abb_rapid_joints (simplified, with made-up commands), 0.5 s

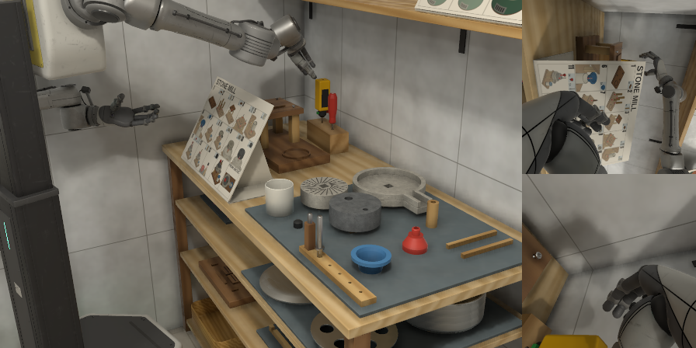R joints 62 28 -63 66 38 -37 -8, 873 -93 1051, 53 -24 -81, 49 87 6, 57, tips 13 14 134, 25 87 135, 7 88 135, -11 89 131. L joints -41 13 -15 132 102 -39 40, 295 63 1035, 20 -85 49, -84 11 53, 104, tips 9 10 133, 25 -112 135, 6 -113 135, -11 -113 131. Torso joints 888. Base. Camera -582 -1577 1520, 59 72 -37, 76 -65 -3
T_ROB_R: MoveAbsJ [61.7,27.8,-63.1,66.1,37.8,-37.3,-8.4], v10, fine, tool0;
T_ROB_R: g_MoveTo 57.4;
T_ROB_R: Set_thumb [12.6,14.2,133.9];
T_ROB_R: Set_index [25.2,87.4,135.4];
T_ROB_R: Set_middle [6.6,88.2,135.2];
T_ROB_R: Set_ring [-11.4,88.6,131.4];
T_ROB_L: MoveAbsJ [-41.1,13.3,-15.2,132.0,101.6,-39.4,40.0], v10, fine, tool0;
T_ROB_L: g_MoveTo 103.7;
T_ROB_L: Set_thumb [8.8,10.0,133.1];
T_ROB_L: Set_index [24.9,-112.4,134.9];
T_ROB_L: Set_middle [6.5,-112.6,135.3];
T_ROB_L: Set_ring [-11.4,-113.2,131.3];
Set_torso [888.1];
Set_base [0.0,0.0,0.0];

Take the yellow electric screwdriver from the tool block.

T_ROB_R: MoveAbsJ [62.9,29.0,-67.4,60.8,37.8,-26.6,-20.0], v100, fine, tool0;
T_ROB_R: g_MoveTo 57.5;
T_ROB_R: Set_thumb [12.6,14.0,133.9];
T_ROB_R: Set_index [25.4,87.7,135.4];
T_ROB_R: Set_middle [6.6,88.3,135.2];
T_ROB_R: Set_ring [-11.4,88.2,131.4];
T_ROB_L: Set_thumb [8.8,9.9,133.1];
T_ROB_L: Set_index [24.9,-112.5,134.8];
